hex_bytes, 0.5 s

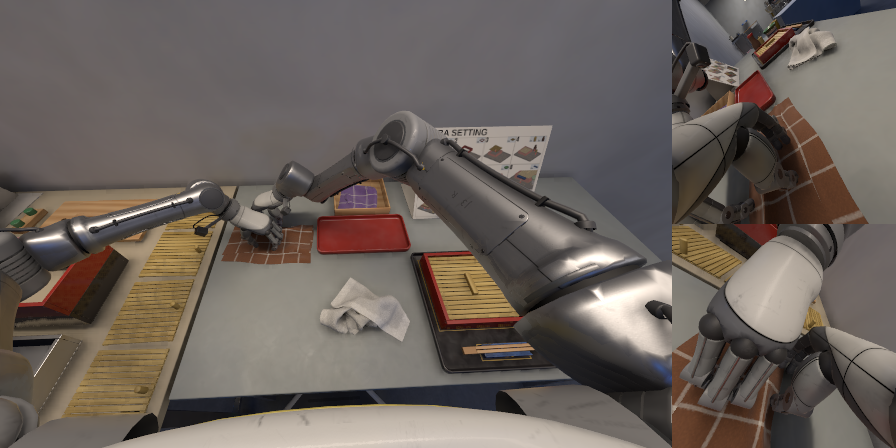R -225 612 507, -3 100 -1, -98 -2 19, 41, tips 14 22 134, 25 80 135, 6 80 135, -11 80 132. L -225 612 421, 1 100 2, -100 1 2, 42, tips 14 -22 134, 25 -80 135, 7 -80 135, -11 -80 131. Base. Head -3 50. Camera 1452, 0 77 64, 100 0 0

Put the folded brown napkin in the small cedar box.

7FB80584080080080098B800800800800800800800800800800800800800800800800800800981800800800800800800800800800800800800800800800800800
